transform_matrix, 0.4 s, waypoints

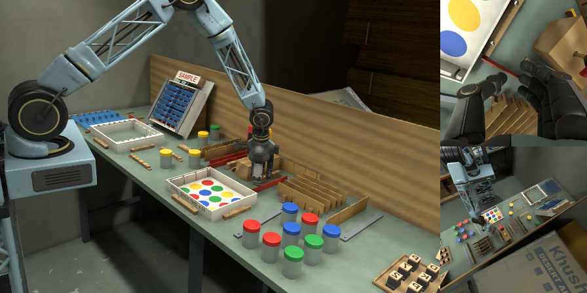R 787 -13 64, 20 16 -97, 67 70 26, 23, tips 0 -25 176, 30 21 178, 0 21 178, -30 21 178. Base. Camera 17 -1020 672, 47 80 -37, 87 -48 6
matrix: -0.718 0.666 0.203 0.787 0.695 0.701 0.160 -0.013 -0.036 0.256 -0.966 0.064; gripper: 0.023; thumb: 0.000 -0.025 0.176; index: 0.030 0.021 0.178; middle: 0.000 0.021 0.178; ring: -0.030 0.021 0.178
base: 0.000 0.000 0.000

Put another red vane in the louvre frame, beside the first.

matrix: -0.948 0.304 0.092 0.780 0.315 0.937 0.149 -0.017 -0.041 0.170 -0.985 0.063; gripper: 0.012; thumb: 0.000 -0.019 0.175; index: 0.030 0.017 0.177; middle: 0.000 0.017 0.177; ring: -0.030 0.017 0.177
